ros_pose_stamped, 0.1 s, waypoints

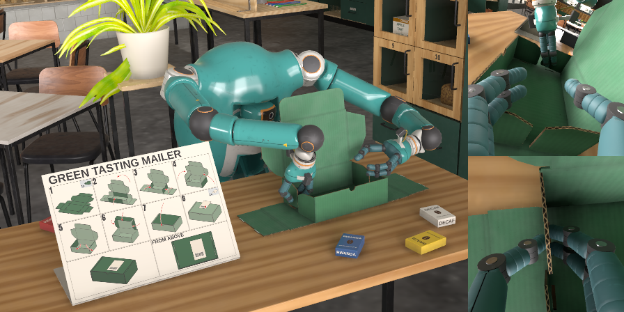R 522 -80 814, -46 1 -89, 0 100 1, 0, tips 0 -5 144, 12 8 145, -12 9 147. L 548 148 881, 0 -99 -14, -95 -5 30, 43, tips 0 30 145, 12 -29 147, -12 -30 147. Base. Camera 2121 -964 1608, -86 38 -34, 42 90 -5
right_pose: {position: {x: 0.5215, y: -0.0797, z: 0.8143}, orientation: {x: 0.004, y: -0.972, z: -0.006, w: 0.236}}
right_gripper: {position: 0.0000}
right_thumb: {thumb_x: 0.0000, thumb_y: -0.0054, thumb_z: 0.1436}
right_index: {index_x: 0.0115, index_y: 0.0077, index_z: 0.1455}
right_middle: {middle_x: -0.0115, middle_y: 0.0089, middle_z: 0.1467}
left_pose: {position: {x: 0.5481, y: 0.1477, z: 0.8809}, orientation: {x: 0.612, y: -0.443, z: 0.387, w: 0.529}}
left_gripper: {position: 0.0430}
left_thumb: {thumb_x: 0.0000, thumb_y: 0.0303, thumb_z: 0.1450}
left_index: {index_x: 0.0115, index_y: -0.0294, index_z: 0.1469}
left_middle: {middle_x: -0.0115, middle_y: -0.0302, middle_z: 0.1471}
base: {forward: 0.0000, left: 0.0000, turn_left: 0.000}

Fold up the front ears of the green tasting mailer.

right_pose: {position: {x: 0.5221, y: -0.0808, z: 0.8070}, orientation: {x: 0.004, y: -0.972, z: -0.003, w: 0.233}}
right_gripper: {position: 0.0005}
right_thumb: {thumb_x: 0.0000, thumb_y: 0.0158, thumb_z: 0.1312}
right_index: {index_x: 0.0115, index_y: -0.0128, index_z: 0.1364}
right_middle: {middle_x: -0.0115, middle_y: -0.0116, middle_z: 0.1362}
left_pose: {position: {x: 0.5483, y: 0.1488, z: 0.8744}, orientation: {x: 0.620, y: -0.430, z: 0.374, w: 0.539}}
left_gripper: {position: 0.0469}
left_thumb: {thumb_x: 0.0000, thumb_y: 0.0306, thumb_z: 0.1451}
left_index: {index_x: 0.0115, index_y: -0.0295, index_z: 0.1461}
left_middle: {middle_x: -0.0115, middle_y: -0.0383, middle_z: 0.1477}
base: {forward: -0.0003, left: -0.0003, turn_left: 0.000}
